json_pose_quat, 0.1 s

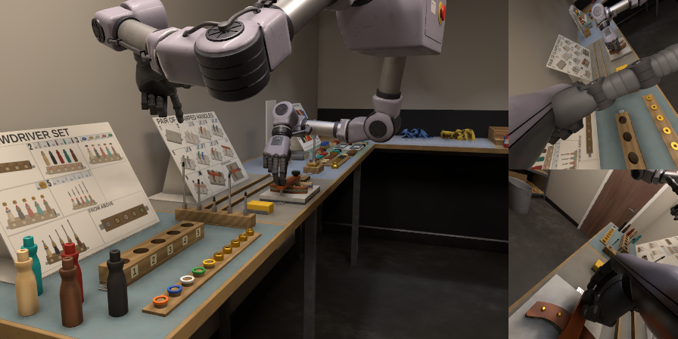R 364 -164 921, 0 0 -100, -24 97 0, 26, tips 14 25 124, 22 66 126, 5 66 126, -11 40 66, -27 38 60. L 390 329 1122, -9 15 -99, -49 85 17, 76, tips 122 -1 32, 30 -143 97, 5 -40 64, -11 -38 59, -27 -36 55. Base. Camera -260 1040 1196, 51 -84 -18, -86 -52 0
{"right": {"position": [0.364, -0.164, 0.921], "rotation": [0.001, -0.123, 0.992, 0.000], "gripper": 0.026, "thumb": [0.014, 0.025, 0.124], "index": [0.022, 0.066, 0.126], "middle": [0.005, 0.066, 0.126], "ring": [-0.011, 0.040, 0.066], "little": [-0.027, 0.038, 0.060]}, "left": {"position": [0.390, 0.329, 1.122], "rotation": [0.024, 0.257, -0.963, -0.083], "gripper": 0.076, "thumb": [0.122, -0.001, 0.032], "index": [0.030, -0.143, 0.097], "middle": [0.005, -0.040, 0.064], "ring": [-0.011, -0.038, 0.059], "little": [-0.027, -0.036, 0.055]}, "base": [0.000, 0.000, 0.000]}

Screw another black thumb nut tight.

{"right": {"position": [0.364, -0.164, 0.920], "gripper": 0.023, "thumb": [0.015, 0.026, 0.124], "index": [0.022, 0.065, 0.126], "middle": [0.005, 0.065, 0.125], "ring": [-0.012, 0.040, 0.065]}, "left": {"index": [0.031, -0.143, 0.097], "ring": [-0.011, -0.037, 0.059], "little": [-0.027, -0.035, 0.055]}}
